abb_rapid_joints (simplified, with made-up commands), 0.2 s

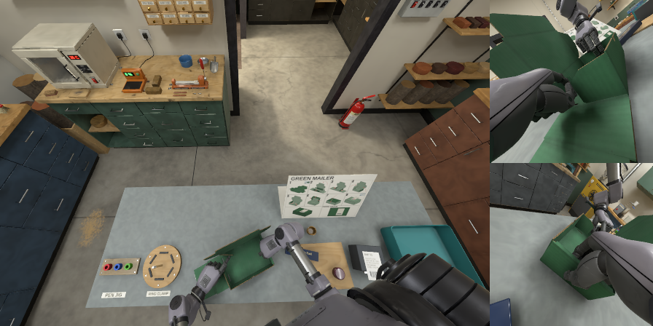R joints -28 -5 100 38 -81 -107, 154 -122 37, 0 9 -100, -10 99 9, 3, tips 15 39 124, 21 58 124, 5 56 124, -12 44 55, -28 40 51. L joints -25 8 81 93 -55 -117, 199 111 13, 24 -44 -86, -42 76 -50, 0, tips 33 -78 95, 26 -109 122, 5 -40 64, -11 -38 59, -27 -36 55. Torso joints 739. Base. Camera 217 -29 973, 41 -21 -89, -46 -89 0
T_ROB_R: MoveAbsJ [-27.8,-5.1,100.4,37.6,-81.2,-106.8], v10, fine, tool0;
T_ROB_R: g_MoveTo 3.0;
T_ROB_R: Set_thumb [15.2,38.8,123.7];
T_ROB_R: Set_index [21.4,57.8,124.3];
T_ROB_R: Set_middle [5.0,55.8,123.8];
T_ROB_R: Set_ring [-11.9,43.6,55.1];
T_ROB_R: Set_little [-27.8,40.5,50.9];
T_ROB_L: MoveAbsJ [-25.4,7.5,80.7,92.7,-55.5,-117.1], v10, fine, tool0;
T_ROB_L: g_MoveTo 0.0;
T_ROB_L: Set_thumb [33.0,-77.9,94.6];
T_ROB_L: Set_index [26.3,-108.7,121.8];
T_ROB_L: Set_middle [5.0,-40.1,63.6];
T_ROB_L: Set_ring [-11.2,-37.6,58.7];
T_ROB_L: Set_little [-26.9,-36.3,54.6];
Set_torso [738.8];
Set_base [0.0,0.0,0.0];

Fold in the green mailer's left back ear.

T_ROB_R: MoveAbsJ [-27.3,-5.0,99.2,37.9,-80.8,-106.9], v30, fine, tool0;
T_ROB_R: g_MoveTo 0.0;
T_ROB_R: Set_thumb [18.5,73.9,104.7];
T_ROB_R: Set_index [19.4,37.9,115.3];
T_ROB_R: Set_middle [5.0,41.8,116.0];
T_ROB_R: Set_ring [-11.8,43.0,56.3];
T_ROB_R: Set_little [-27.6,40.6,50.8];
T_ROB_L: MoveAbsJ [-25.5,6.1,81.4,92.1,-52.9,-116.0], v80, fine, tool0;
T_ROB_L: Set_thumb [32.2,-78.0,94.7];
T_ROB_L: Set_index [26.3,-110.8,121.0];
T_ROB_L: Set_middle [5.0,-40.2,63.5];
T_ROB_L: Set_ring [-11.1,-37.8,59.1];
T_ROB_L: Set_little [-26.6,-36.3,54.9];
Set_base [0.0,0.1,0.0];
